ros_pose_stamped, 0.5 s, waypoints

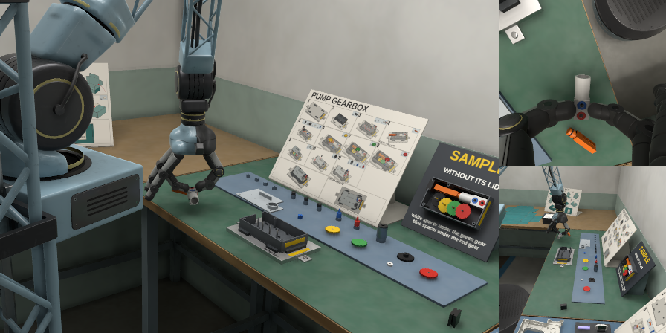R 570 108 57, 1 0 -100, -74 67 -1, 15, tips 0 -21 158, 30 108 169, 0 17 161, -30 107 170. Camera -465 -759 579, 79 53 -32, 57 -82 5
pose: {position: {x: 0.5702, y: 0.1080, z: 0.0572}, orientation: {x: -0.404, y: 0.915, z: -0.002, w: 0.003}}
gripper: {position: 0.0151}
thumb: {thumb_x: 0.0000, thumb_y: -0.0214, thumb_z: 0.1582}
index: {index_x: 0.0303, index_y: 0.1085, index_z: 0.1694}
middle: {middle_x: 0.0000, middle_y: 0.0170, middle_z: 0.1605}
ring: {ring_x: -0.0303, ring_y: 0.1070, ring_z: 0.1697}

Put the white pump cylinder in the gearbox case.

pose: {position: {x: 0.5704, y: 0.0676, z: 0.0780}, orientation: {x: -0.224, y: 0.975, z: -0.002, w: 0.000}}
gripper: {position: 0.0004}
thumb: {thumb_x: 0.0000, thumb_y: -0.0115, thumb_z: 0.1532}
index: {index_x: 0.0303, index_y: 0.1004, index_z: 0.1738}
middle: {middle_x: 0.0000, middle_y: 0.0019, middle_z: 0.1525}
ring: {ring_x: -0.0303, ring_y: 0.0990, ring_z: 0.1736}
